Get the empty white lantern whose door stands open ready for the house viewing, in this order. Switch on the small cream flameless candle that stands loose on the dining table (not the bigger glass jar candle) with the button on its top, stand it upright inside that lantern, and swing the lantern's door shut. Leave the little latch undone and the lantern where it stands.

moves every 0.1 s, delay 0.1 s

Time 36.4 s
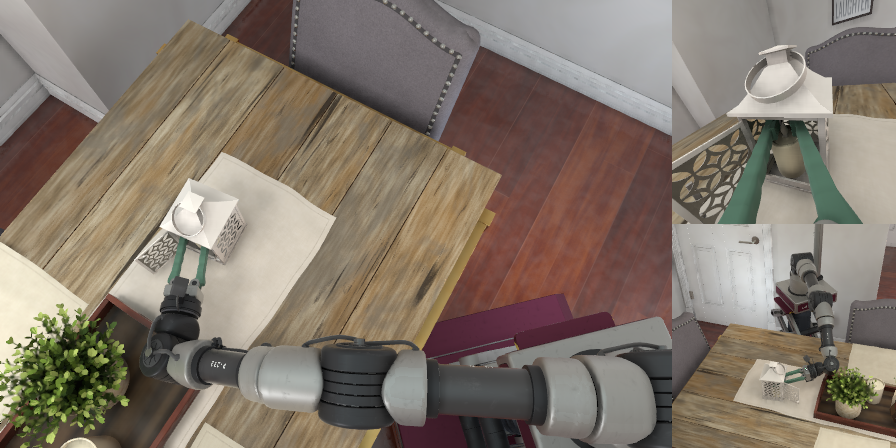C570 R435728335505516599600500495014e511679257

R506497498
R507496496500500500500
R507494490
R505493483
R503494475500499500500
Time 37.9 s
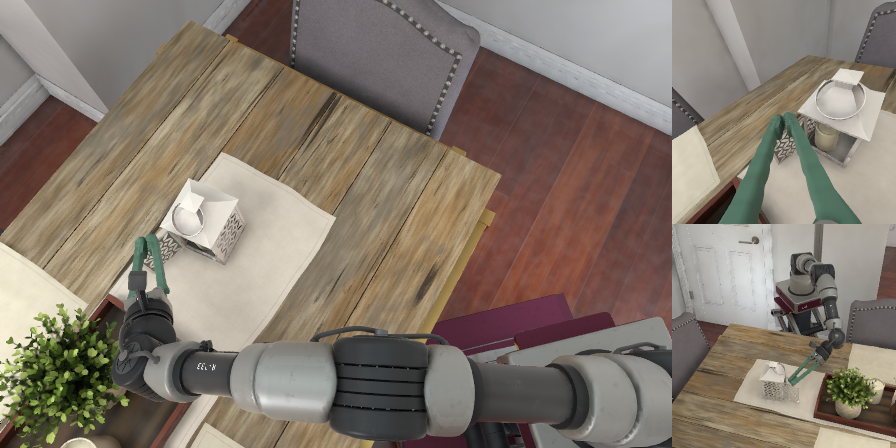C570 R413714321467552579592499539000e517643260

R479511514487484494500
R488519510491489496500
R499522506496495498500
R505517500
R505508498
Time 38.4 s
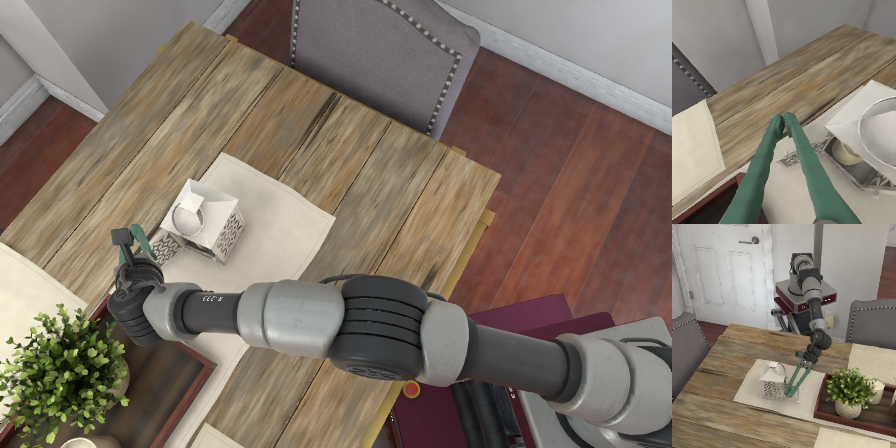C570 R406723326460564565585499553000e517649271

hold
hold
R502487500
R503477499501501501514
R511476493505506504500
R522483487509511506500
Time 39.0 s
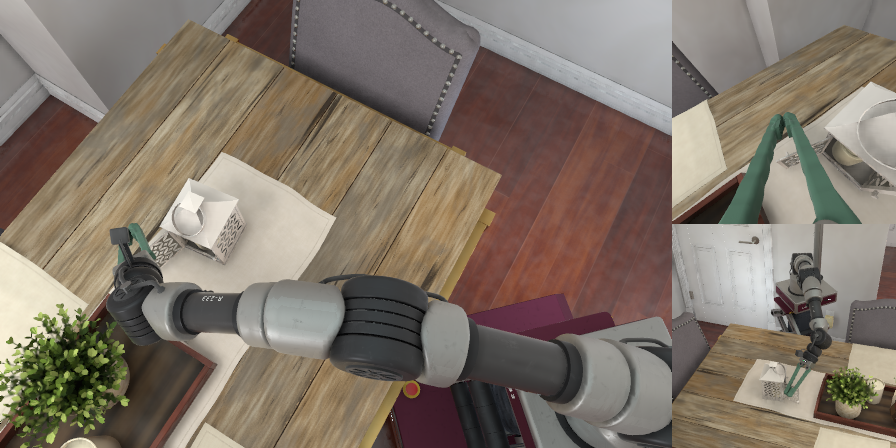C570 R406717325460563567586500552011e518645268

R528489484513515506500e491516465
R531494485515517506500
R532500486516517506500
R531503486516517505500
R530512491516517503500
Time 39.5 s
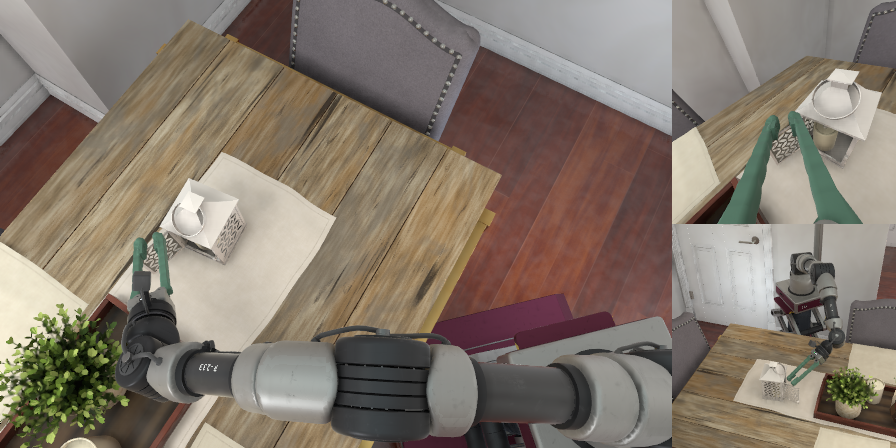C570 R419714318473543586596500529014e516644253

R528521496516516502500
R524523499514514502500
R521519499511512501500
R515511500507507500500
R509503501503502500500
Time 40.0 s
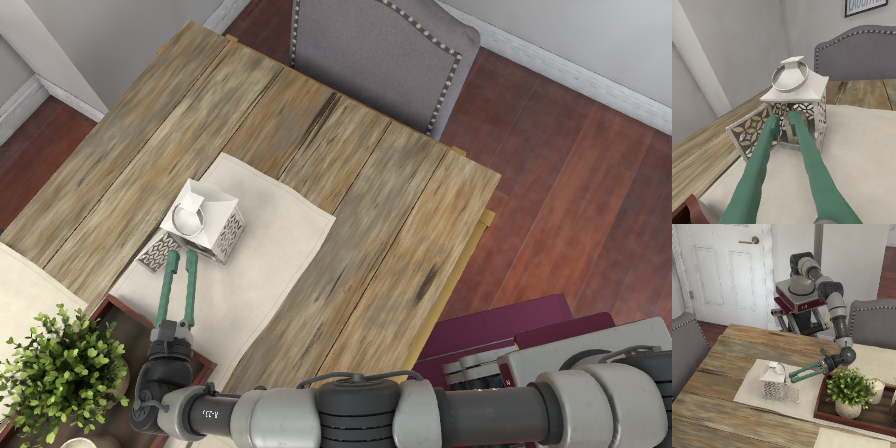C570 R431724315498519598600500502014e511670245

hold
hold
R506498510500501500500
R508498520500502500500
R509498526500502500500
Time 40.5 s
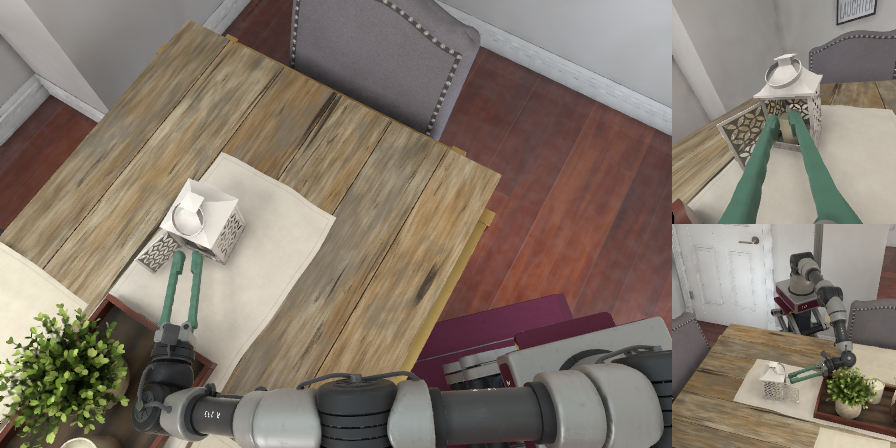C570 R432725317501516599600500499014e511674246

R510499525500502500500
R510500523500502500500
R509500521
R508500517500501500500
R507500514
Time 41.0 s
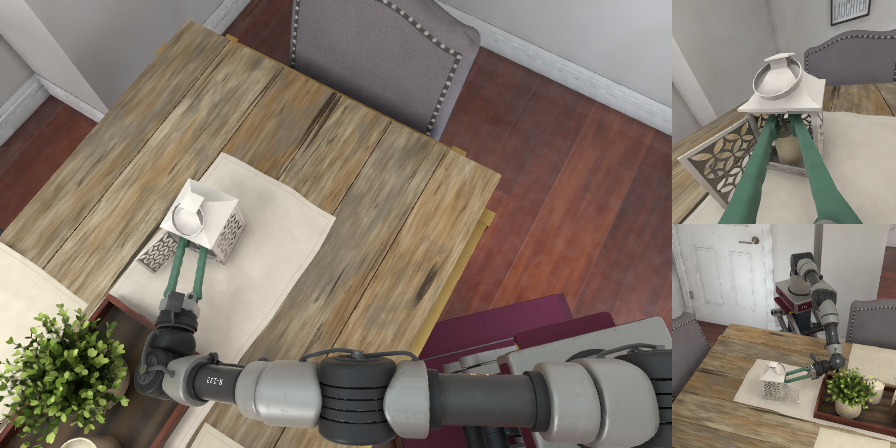C570 R434726330505517598600499495014e511677254

R507501512
R508499509
R508500504
R508501501
hold
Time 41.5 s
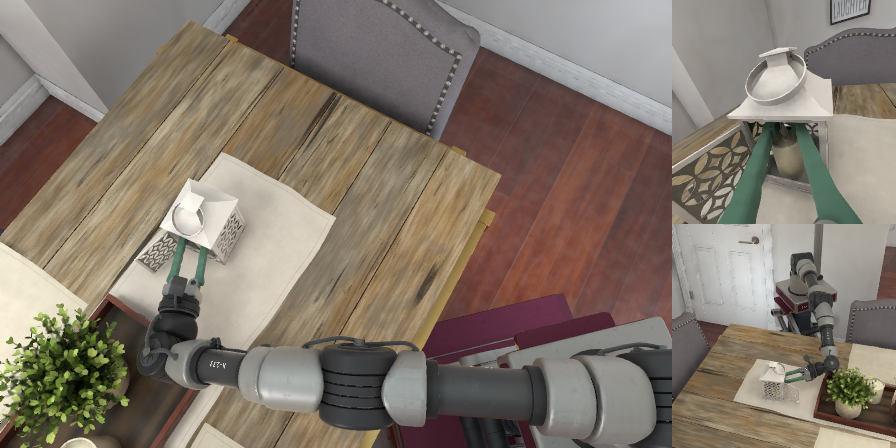C570 R434728335506517598600499494014e511680257

R508498500
hold
hold
R507498499500500500493
hold
R509498500
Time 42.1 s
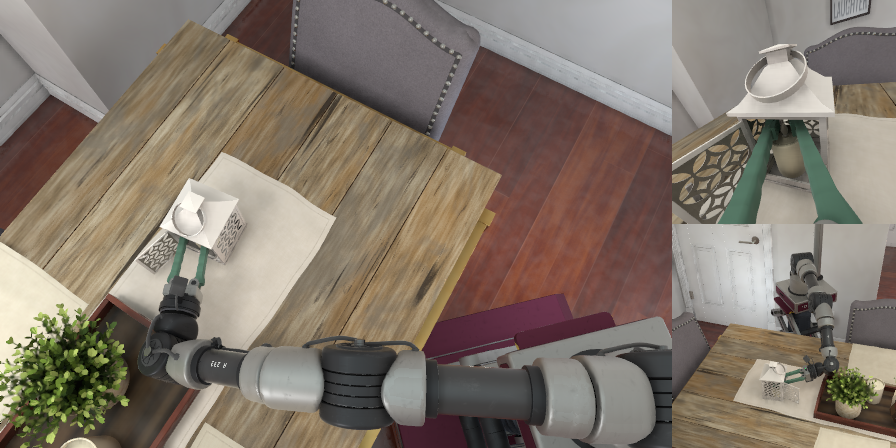C570 R434728335506516598600499494005e511683258

R509498500500499500497
hold
hold
hold
R508495500
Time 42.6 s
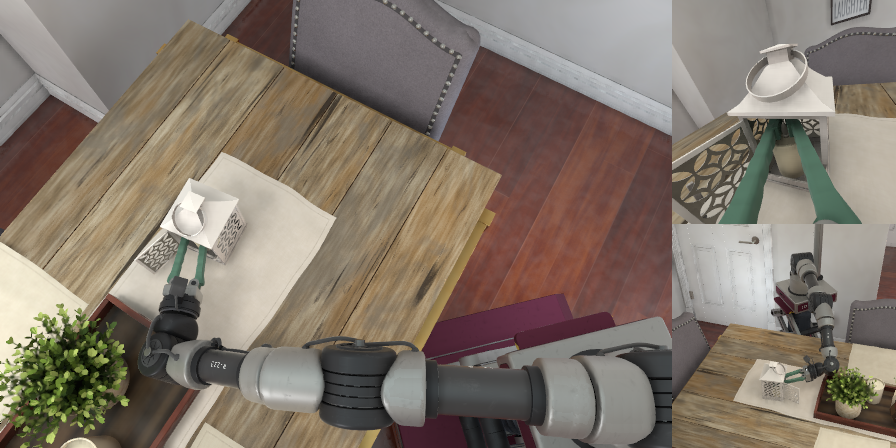C570 R434728335506516599600500494003e511681257

R508492500
R507489500
R506489499
R505492496
R504495491
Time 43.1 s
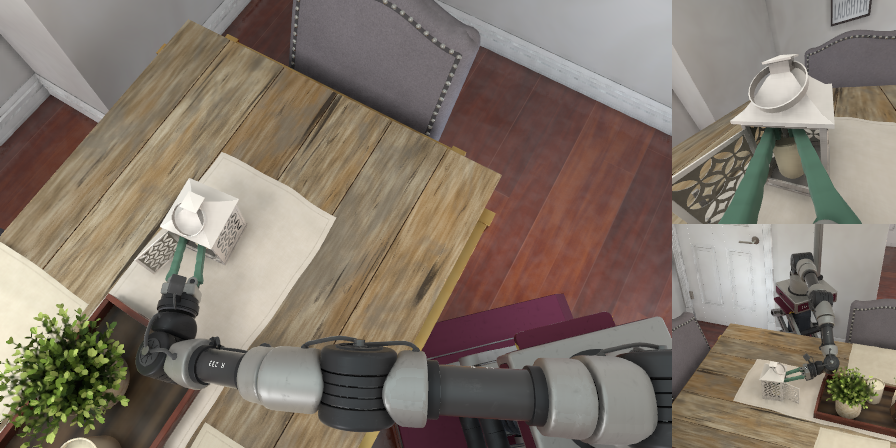C570 R434725335506516598600499494003e511678257

R502497486500499501500
R503497484500498501500
R504496482501498500500
R504495482501498500500
R505498481500498500500
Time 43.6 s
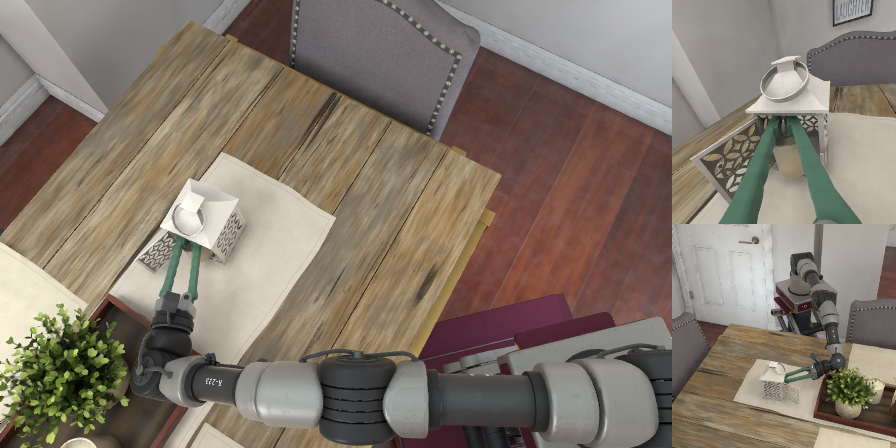C570 R432725326503516599600500497003e511678252

R506496481
R507497481500498500500
R508497481
R510496480500498500500
R512499480499498500500
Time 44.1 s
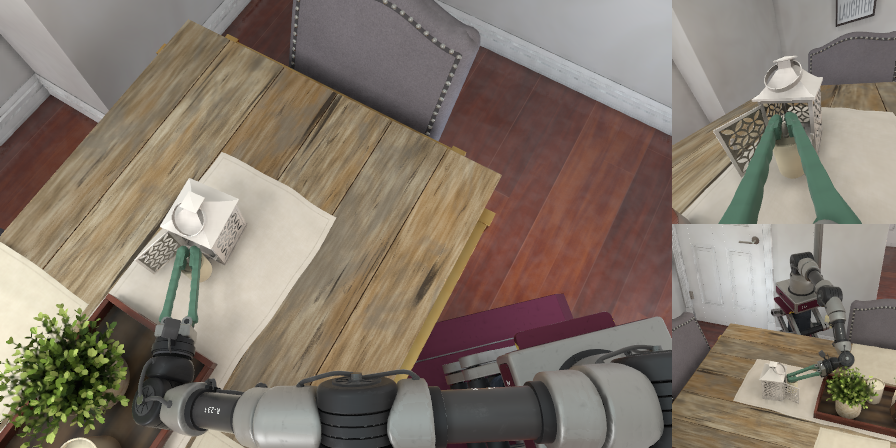C570 R433725315500516599600500500003e511671244

R515499483500497501500e501499490
R518500487500497501500e501497492
R517503491500497500500e500503493
R513506493e500512495
R508507496e498521499
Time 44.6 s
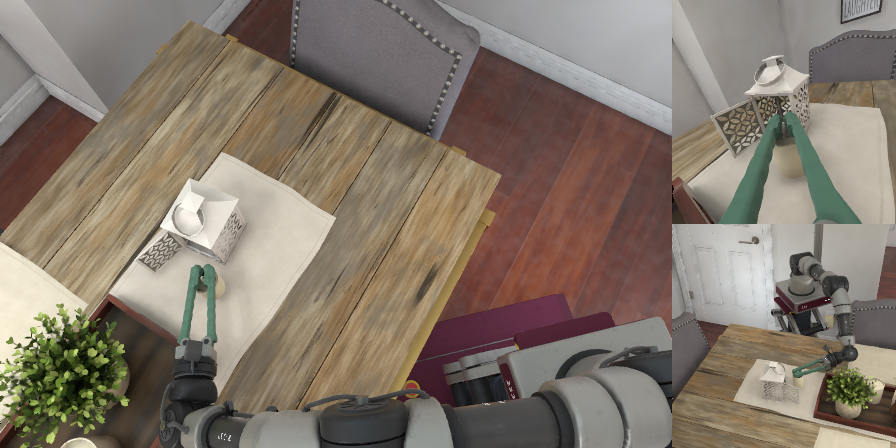C570 R440727308495516599600500506003e513660238

R504507498499500500500
R502505500
R502505501
R502502501
hold
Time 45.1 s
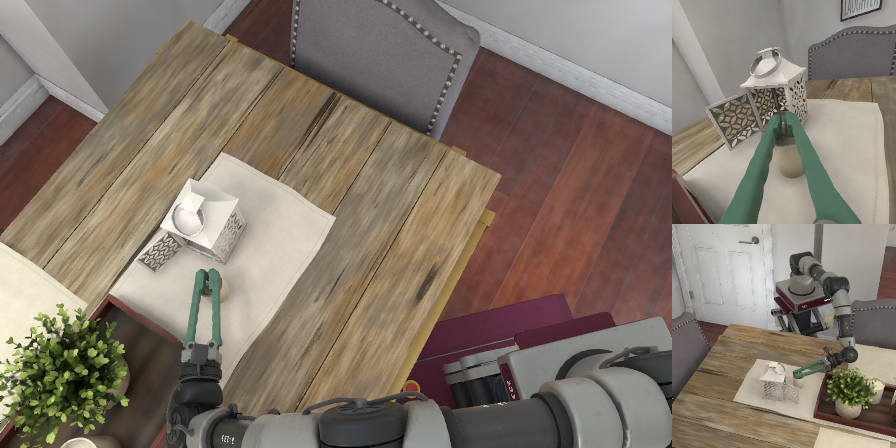C570 R440730308495517598600500505003e513662238

hold
R502503500
R502504500
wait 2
R503502501
R503500501500500500508
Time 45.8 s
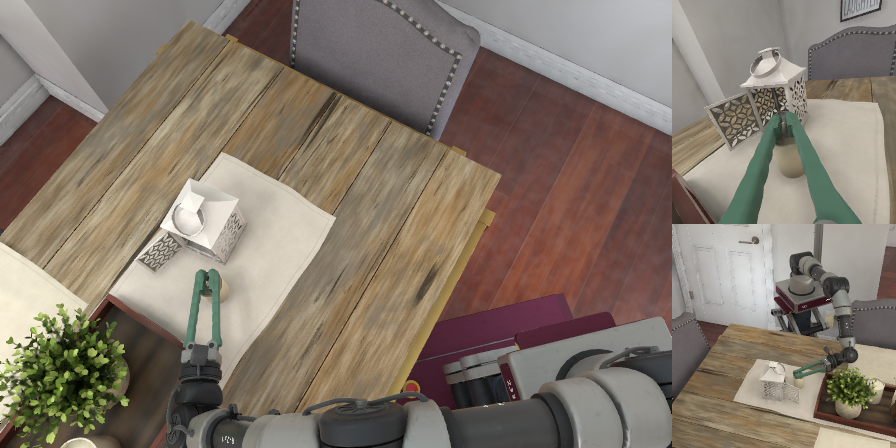C570 R440730308495516599600500505003e513662238

hold
hold
R502500500
R502499500
R502495500
R502489500
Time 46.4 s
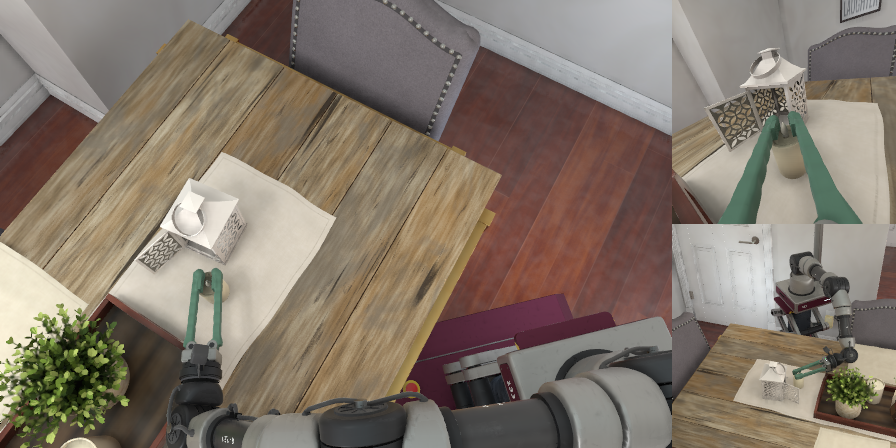C570 R440730308495516599600500505014e513662238

R502486499
R502487499
R502492500
hold
hold
